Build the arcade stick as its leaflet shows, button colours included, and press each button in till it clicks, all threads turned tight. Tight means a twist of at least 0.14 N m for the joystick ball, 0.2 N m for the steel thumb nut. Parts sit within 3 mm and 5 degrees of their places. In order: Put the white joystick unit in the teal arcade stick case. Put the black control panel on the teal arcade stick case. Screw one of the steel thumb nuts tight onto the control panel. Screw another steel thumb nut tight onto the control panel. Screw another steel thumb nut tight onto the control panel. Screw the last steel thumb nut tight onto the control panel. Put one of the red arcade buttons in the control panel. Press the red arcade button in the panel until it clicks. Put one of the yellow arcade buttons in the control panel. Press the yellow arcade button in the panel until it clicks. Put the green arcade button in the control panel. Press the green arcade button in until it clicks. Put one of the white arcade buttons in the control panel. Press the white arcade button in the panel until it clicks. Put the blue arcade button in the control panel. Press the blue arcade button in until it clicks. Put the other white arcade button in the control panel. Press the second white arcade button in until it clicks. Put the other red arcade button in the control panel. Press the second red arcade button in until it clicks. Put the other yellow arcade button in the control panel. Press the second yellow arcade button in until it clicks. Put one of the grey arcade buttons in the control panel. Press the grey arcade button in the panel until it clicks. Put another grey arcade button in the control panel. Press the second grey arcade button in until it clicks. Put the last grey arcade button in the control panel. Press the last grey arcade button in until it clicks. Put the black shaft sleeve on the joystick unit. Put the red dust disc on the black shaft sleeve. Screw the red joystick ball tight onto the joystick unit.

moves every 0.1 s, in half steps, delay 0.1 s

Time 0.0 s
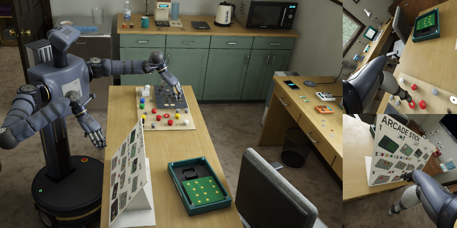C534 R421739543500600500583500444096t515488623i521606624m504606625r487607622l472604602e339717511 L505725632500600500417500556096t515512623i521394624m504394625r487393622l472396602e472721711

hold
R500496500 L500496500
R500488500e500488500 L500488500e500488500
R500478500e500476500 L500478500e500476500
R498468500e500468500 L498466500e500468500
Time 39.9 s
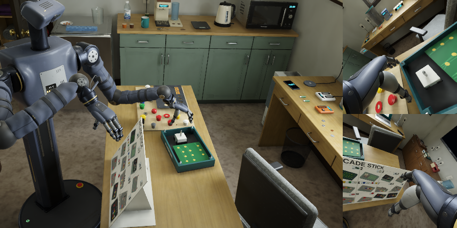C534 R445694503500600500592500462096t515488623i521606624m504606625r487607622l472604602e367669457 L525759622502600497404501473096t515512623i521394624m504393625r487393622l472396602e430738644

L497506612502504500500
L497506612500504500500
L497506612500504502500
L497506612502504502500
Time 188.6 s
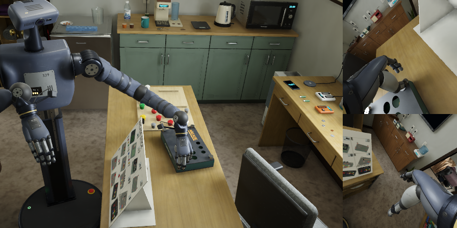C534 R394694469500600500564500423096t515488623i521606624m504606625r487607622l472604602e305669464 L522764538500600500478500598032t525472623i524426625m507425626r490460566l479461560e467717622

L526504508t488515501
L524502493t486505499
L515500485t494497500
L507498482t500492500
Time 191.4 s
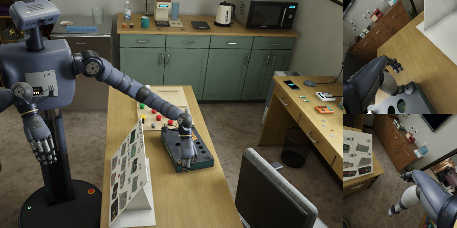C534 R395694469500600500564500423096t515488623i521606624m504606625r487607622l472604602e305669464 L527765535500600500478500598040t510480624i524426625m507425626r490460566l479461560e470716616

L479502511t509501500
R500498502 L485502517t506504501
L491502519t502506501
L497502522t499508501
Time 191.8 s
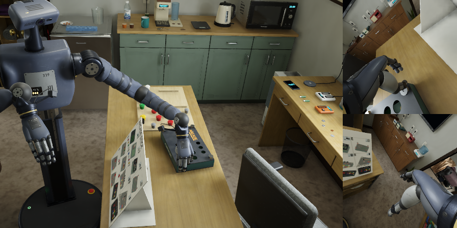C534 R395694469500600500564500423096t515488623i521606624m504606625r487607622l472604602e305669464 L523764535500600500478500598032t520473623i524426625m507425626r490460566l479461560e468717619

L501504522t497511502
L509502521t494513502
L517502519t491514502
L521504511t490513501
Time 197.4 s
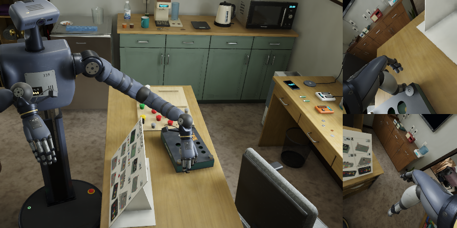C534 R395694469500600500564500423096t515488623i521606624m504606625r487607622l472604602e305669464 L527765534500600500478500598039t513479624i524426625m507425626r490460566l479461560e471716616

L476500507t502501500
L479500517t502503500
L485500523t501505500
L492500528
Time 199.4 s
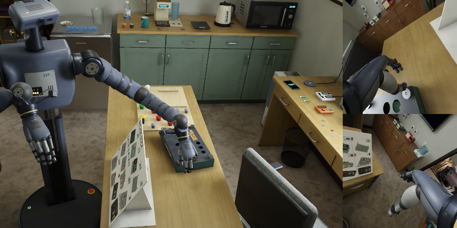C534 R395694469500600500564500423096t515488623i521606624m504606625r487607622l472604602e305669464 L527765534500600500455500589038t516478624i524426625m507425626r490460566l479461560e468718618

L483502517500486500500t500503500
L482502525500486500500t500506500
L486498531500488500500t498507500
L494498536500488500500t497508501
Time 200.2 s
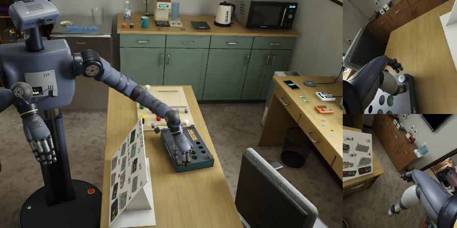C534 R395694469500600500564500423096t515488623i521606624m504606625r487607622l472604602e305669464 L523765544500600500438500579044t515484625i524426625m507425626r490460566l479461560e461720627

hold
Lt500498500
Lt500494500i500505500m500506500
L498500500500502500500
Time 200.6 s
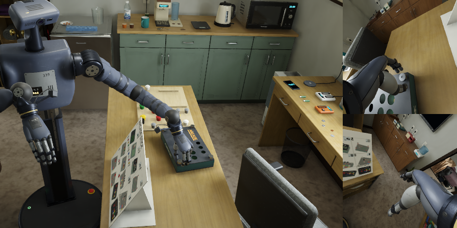C534 R395694469500600500564500423096t515488623i521606624m504606625r487607622l472604602e305669464 L524765545500600500438500578041t515481625i524426625m507425626r490460566l479461560e461720627

L498500500500506500500t500495500i500505500m500506500
L498498500500506500500t500495500i500505500m500506500
L500498500500506500500t500495500i500505500m500506500
L500500500500506500500t500495500i500505500m500506500
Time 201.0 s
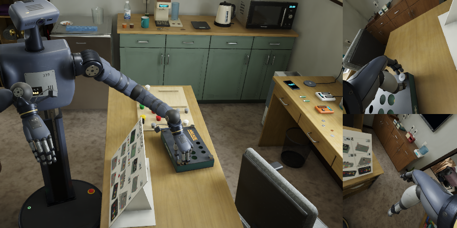C534 R395694469500600500564500423096t515488623i521606624m504606625r487607622l472604602e305669464 L523765545500600500441500580027t515475625i524432625m507433626r490460566l479461560e461720628

L500500500500506500500t500495500i500505500m500506500
L500500498500506500500t500500499i500505500m500506500
L500500498500506500500i500505500m500506499
L500500500500508500500t500494499i499501500m500503499
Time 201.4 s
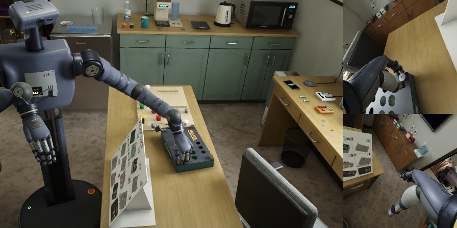C534 R395694469500600500564500423096t515488623i521606624m504606625r487607622l472604602e305669464 L523765545500600500444500583020t515473625i524438626m507439626r490460566l479461560e462719628

L500500500500516500500t501487498i499502499m499504498r500499499l500500498
L500500502500528500500t501481496i499505498m499506497r500500497
L500500500500536500500t501481494i499507497m499507496l501500497
L500500498500538500500t501482494i499509497m500508496r500500497
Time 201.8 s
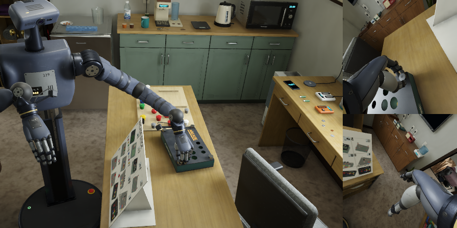C534 R395694469500600500564500423096t515488623i521606624m504606625r487607622l472604602e305669464 L523765545500600500458500591016t516470625i524437626m506440626r490460564l478461558e464717628

L500500498500540500500t500483495r500500497l501499498
L498498498500540500500l501499498
L498498498500538500500m500506498r500500497l500500498
L496498500500538502500t498483495l500500498
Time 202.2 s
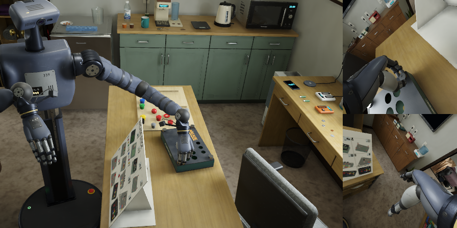C534 R395694469500600500564500423096t515488623i521606624m504606625r487607622l472604602e305669464 L524765545501600500485500599015t517470624i524438625m506442625r490460561l479460555e468713626

L498498500500532500500
Lr500499497l500499498
L496498500500504500500
hold
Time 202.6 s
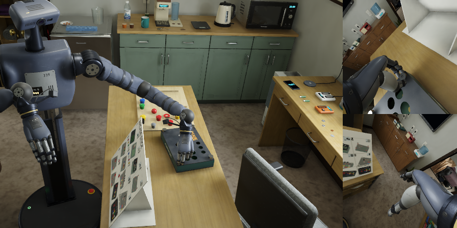C534 R395694469500600500564500423096t515488623i521606624m504606625r487607622l472604602e305669464 L524765544501600500502500600015t517470625i524437626m506443625r490459558l479460553e471712623

Lt497483495i498510497m500504498r499499499l500499498
L496498500500508500500t498475491i498514495m500508496r499498499l500499499
L496498500500524500500t499467486i497519493m499512494
L496498500500536500500t499467485
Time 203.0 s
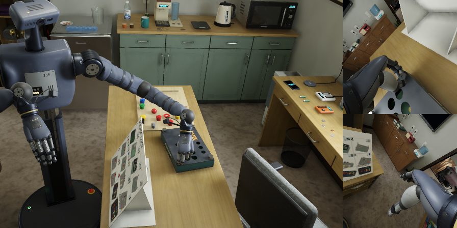C534 R395694469500600500564500423096t515488623i521606624m504606625r487607622l472604602e305669464 L524765544501600500507500600014t517469624i523437625m506443625r490458556l478458551e471712623

L496498500500538500500t499466485m499513493
L496498500500538500500i498520492
L496498500500540500500
L494498500502540502500
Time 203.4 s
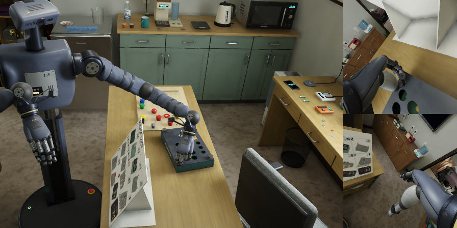C534 R395694469500600500564500423096t515488623i521606624m504606625r487607622l472604602e305669464 L524765544501600499533501594013t517469624i524437626m506444625r490457556l478458551e474711617

L494498500502540500500
L496498500500540500500
L496498500500538500500t496467485m500511494
L494498502502538500500
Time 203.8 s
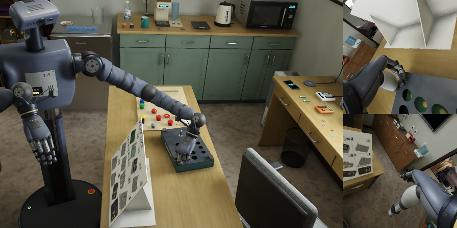C534 R395694469500600500564500423096t515488623i521606624m504606625r487607622l472604602e305669464 L524765544500600499558501581012t520468624i526437626m505445625r490457556l478458551e478709609

L494498502502540500500
L494498502502540500500t493468485
L494498502502540500500
L494498504502540500500t490468486i494521492m500509495
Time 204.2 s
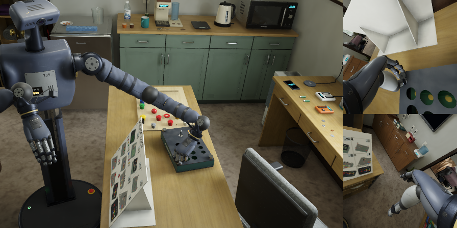C534 R395694469500600500564500423096t515488623i521606624m504606625r487607622l472604602e305669464 L524765544501600499578500563012t522468624i526437626m505445624r490457556l478458551e481707600

L494498504502542500500
L494496506502532500500t500471487i495523491m500506496
L498496508502516500500t513477490i497520493m500509495
Lt513484492
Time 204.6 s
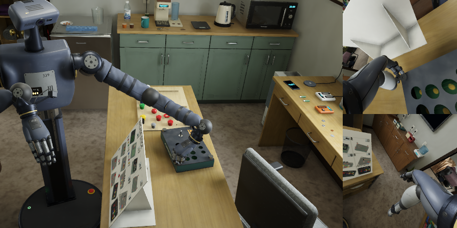C534 R394694468500600500564500423096t515488623i521606624m504606625r487607622l472604602e305669464 L522765543500600499591501542000t506449617i523442625m506445624r490457556l478458551e482704591

Lt511487494m498515493
Lt510486493i498517493m496516492
L507500512t510490496i498514495m498514493
L507500510t508506503i500502498m502503496r500500503l501502502
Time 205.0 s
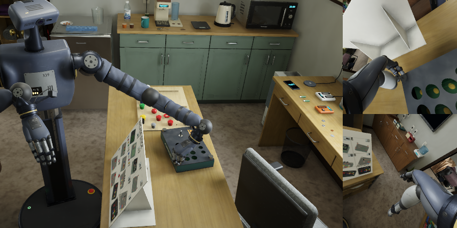C534 R395694469500600500564500423096t515488623i521606624m504606625r487607622l472604602e305669464 L522764543500600499591501541000t507448617i524442625m506443626r490457556l478458551e482704591

L505498512t504526507i500489500m499488499r500501504l501502506
L505498512t503533507i501485500m500484499r500502508l501502507
L505498512t504535507i501484500m500485500
Lt509531504i500491500l500500503
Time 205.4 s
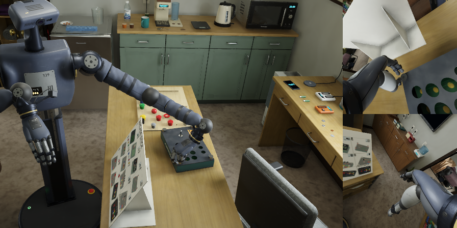C534 R395694469500600500564500423096t515488623i521606624m504606625r487607622l472604602e305669464 L523764544500600499591500541022t509468622i524431625m507431625r490459562l479461557e482704591

L500500502t506512501i500497500r500500502
L500498498t503500500r500500502l500500501
L498496496500490500500t500495500
L498498498500472500500t499495500i500501500
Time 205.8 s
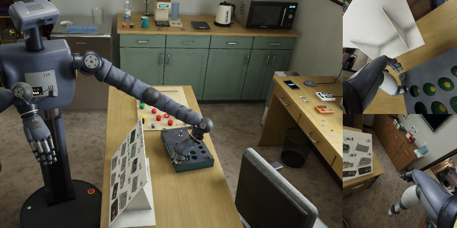C534 R395694469500600500564500423096t515488623i521606624m504606625r487607622l472604602e305669464 L523764544500600500591500542045t516485624i524425625m507426625r490459566l479461559e482704592

L500500502500448500500
L500500502500424500500
L500500504500408500500t500499500
L500498502500404500500
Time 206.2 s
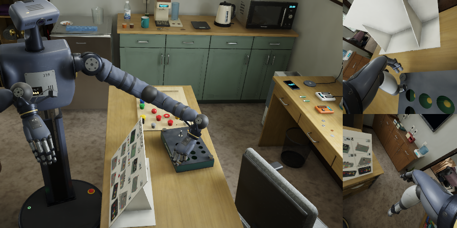C534 R395694469500600500564500423096t515488623i521606624m504606625r487607622l472604602e305669464 L523764544500600500564500576041t515481624i524426625m507426625r490459566l479461560e480707603

L500498500498416500500e467508586
L500498500498434500500
L500502500498458500500
L500506500500480500500
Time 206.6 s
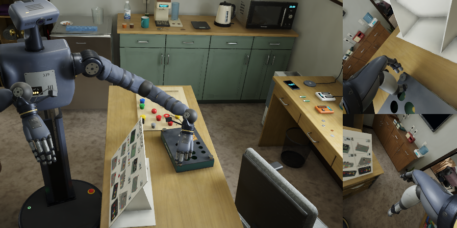C534 R395694469500600500564500423096t515488623i521606624m504606625r487607622l472604602e305669464 L523763544500600500514500599040t515481624i524426625m507426625r490459566l479461560e474709621

L502508500
hold
L500502500
hold
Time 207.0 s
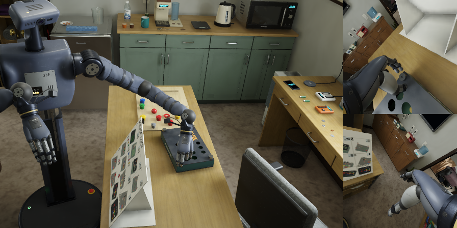C534 R395694469500600500564500423096t515488623i521606624m504606625r487607622l472604602e305669464 L523765544500600500509500600040t515481624i524426625m507426625r490459566l479461560e472710622

hold
L500500500500504500500t500495500i500504500m500505500
L500500498500506500500
L500500498500506500500i500504500
L498500500500506500500t500496500i500504500m500505500
Lt500496500i500504500m500505500
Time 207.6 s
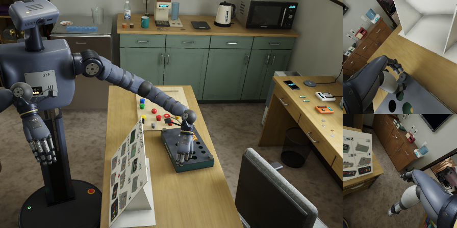C534 R395694469500600500564500423096t515488623i521606624m504606625r487607622l472604602e305669464 L523765544500600500512500599032t515477624i524429625m507430625r490459566l479461560e473710621

L500498500500504500500t500496500i500504500m500505500
L500498500500506500500t500496500i500504500m500505500
L500500500500508500500t500496500i500504500m500505500
L500500500500508500500t500500499i500504500m500505500
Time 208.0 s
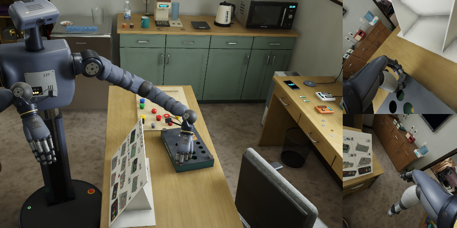C534 R395694469500600500564500423096t515488623i521606624m504606625r487607622l472604602e305669464 L523765544500600500516500599023t515473625i524434625m507436625r490459566l479461560e473710621

L500500500500510500500t500501500i500504500m500505500
L500500500500520500500i500505500m500505500
L500498500500530500500t500493499i499502500m500503499
L500500502500536500500t502481495i498507497m499507496r500500497l500500498
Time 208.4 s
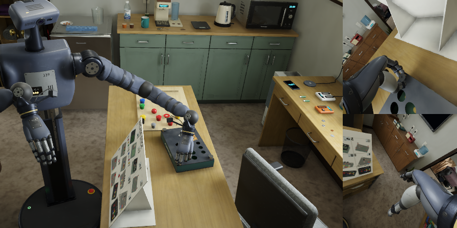C534 R395694469500600500564500423096t515488623i521606624m504606625r487607622l472604602e305669464 L523765544500600500525500597019t515473624i524438626m507441626r490459566l479461560e474710618

L498500502500536500500t503471490i497512495m499511494
L498498500500536500500t503469487i497516493m499513492r500500497l501500497
L498498500500536500500t502468487i498518493m499514493r500500497
L496498500500536500500i498519493l501499498
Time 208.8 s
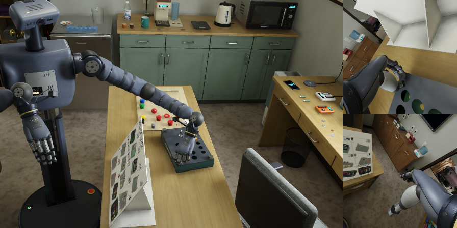C534 R395694469500600500564500423096t515488623i521606624m504606625r487607622l472604602e305669464 L524765544500600500550500587015t517469624i523437625m506442625r490459563l478461558e477708611

L496498502500536500500t499469487i498520493r500500497l501499498
L498498500500536500500i497519493r500500497l500500498
L498498500500536500500t497470487l500500498
L496498500500536500500r500499497l500500498
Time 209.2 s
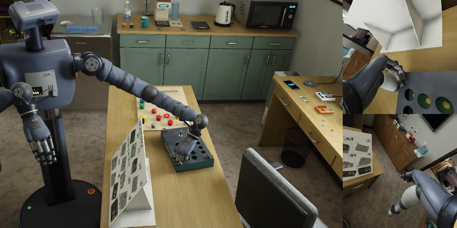C534 R395694469500600500564500423096t515488623i521606624m504606625r487607622l472604602e305669464 L524765544500600500570500571013t520468624i524437625m504444624r490459560l479460555e480707603

L496498500502536500500
L496498502502538500500t492470487r500499498l500499498
L496498502500536500500m501509495r500499498
L496498502500522500500t489471487i496520492
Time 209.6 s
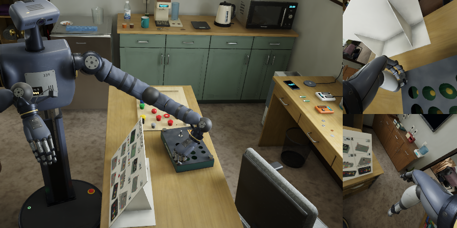C534 R395694469500600500564500423096t515488623i521606624m504606625r487607622l472604602e305669464 L524765544500600500586500550011t523468624i525437626m504446624r490459558l479460553e482704594

hold
Lt499472487m501505497r500499499l500499499
hold
Lt500478491i496516494m500503498
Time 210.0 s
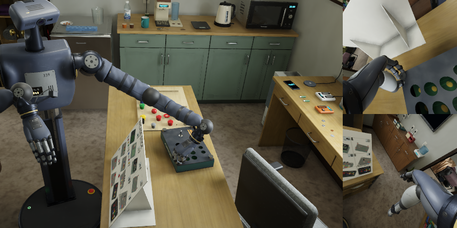C534 R395694469500600500564500423096t515488623i521606624m504606625r487607622l472604602e305669464 L524765543500600499591500542009t513467623i525436626m505449623r490458556l478459551e482703590

L498496508t507499501i499504499m499500500l500501500
Lt507507503i500498501m499498501r500501501l500501501
L498496508t507508503i501496501m500497501
L500494508t506508502i500495500m500495501
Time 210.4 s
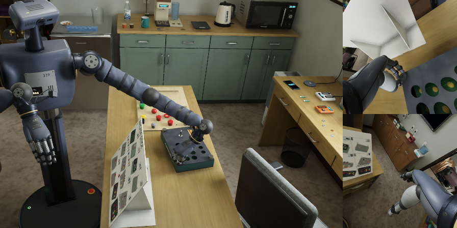C534 R395694469500600500564500423096t515488623i521606624m504606625r487607622l472604602e305669464 L523765543500600499591501542005t507463622i525437626m504449622r490458556l478459551e482704590

Lt504506500i500495499m500495500
L498496506t504513500i500489499m500481501r500501502l500500502
Lt503511501i499492500m501477502r500501506l500500503
L498498504t502507501i499495500m501474502l501501503
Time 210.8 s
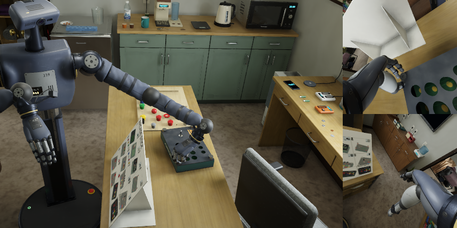C534 R395694469500600500564500423096t515488623i521606624m504606625r487607622l472604602e305669464 L523764544500600499591500542022t513474623i525430625m504443622r490459557l478459552e483703591

L500498500500482500500m502491501l502503504
L500500500500462500500m501500501r500500502l501502504
L500500502500440500500m501505501r500500502
L500498500500424500500r500500502
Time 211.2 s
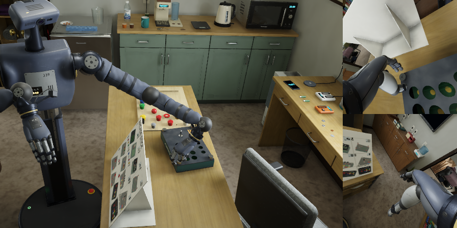C534 R395694469500600500564500423096t515488623i521606624m504606625r487607622l472604602e305669464 L523764544500600500585500553042t515481624i524425625m506422625r490459563l479462557e482705596

L500498502500416500500r500500502l500500501
L500500500500416500500r500500502l500500501
L500500500498414500500e469506588
L500498500498416498500
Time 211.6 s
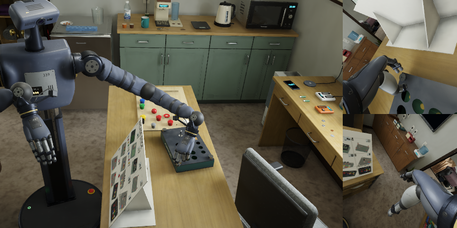C534 R395694469500600500564500423096t515488623i521606624m504606625r487607622l472604602e305669464 L523764544500600501542499591040t515481624i524425625m506425625r490460565l479461559e477709614

L498498500498432498500
L498500500498452500500
L500506500500474500500
L502508500500490500500
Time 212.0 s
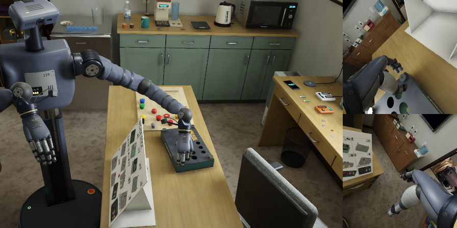C534 R395694469500600500564500423096t515488623i521606624m504606625r487607622l472604602e305669464 L523763544500600500493500600040t515481624i524425625m506425625r490460566l478461559e471709627

L502506500
L502502500
L500500500
hold
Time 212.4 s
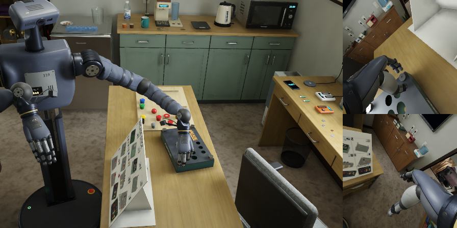C534 R395694469500600500564500423096t515488623i521606624m504606625r487607622l472604602e305669464 L523765544500600500488500599040t515481624i524425625m506425625r490460566l478461559e471710627

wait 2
L500500500500502500500t500495500i500505500m500505500
L500500500500506500500
L500500500500506500500t500495500m500505500
L500500500500506500500t500496500i500505500m500505500
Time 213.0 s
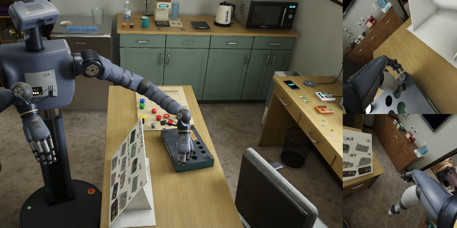C534 R395694469500600500564500423096t515488623i521606624m504606625r487607622l472604602e305669464 L523765544500600500491500600032t515477624i524430625m506430625r490460566l478461559e471710627

L500500500500506500500t500496500i500505500m500505500
L500498500500506500500t500496500m500505500
L498498500500506500500t500495500i500505500m500506500
L498500500500506500500t500500499i500505500m500505500
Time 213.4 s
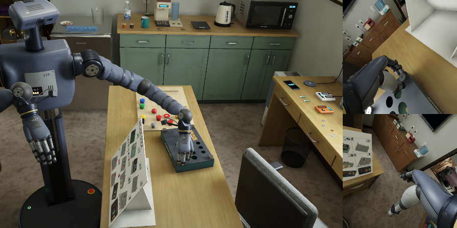C534 R395694469500600500564500423096t515488623i521606624m504606625r487607622l472604602e305669464 L523765544500600500495500600023t515473625i524435625m506435625r490460566l478461559e471710626

L500500500500506500500t500501500i500505500m500506500
L500500500500510500500i500505500m500503500
L500500500500522500500t501486497i499505498m500505497r500500499
L500500502500532500500t503474492i498510496m499510494r500500497l501499498
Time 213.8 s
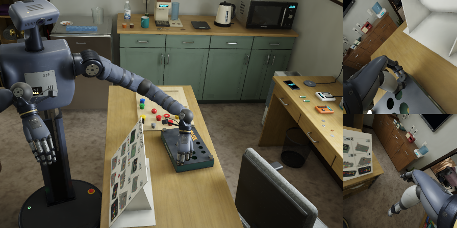C534 R395694469500600500564500423096t515488623i521606624m504606625r487607622l472604602e305669464 L523765544500600500502500600020t515474625i524439626m506440626r490460566l478461559e472709625

L500500502500538500500t504465486i497515494m499515492
L498498500500538500500t503468487i497516494r500500497l501499497
L498498498500538500500i497518493r500500497
L496498500502540500500l500500498
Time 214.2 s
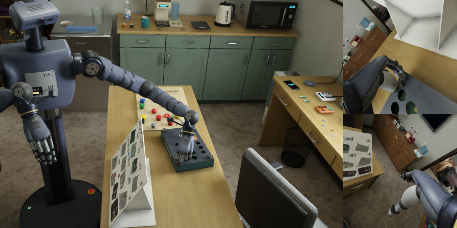C534 R395694469500600500564500423096t515488623i521606624m504606625r487607622l472604602e305669464 L524765544500600499529500596014t516469624i524438625m506442624r490459563l479460557e475709619

L496498500502540500500r500500497l500500498
L496498502500538500500t500469487l500500498
L494498502500538500500i496519492m499511494r500500497l500499498
L494498502500540500500
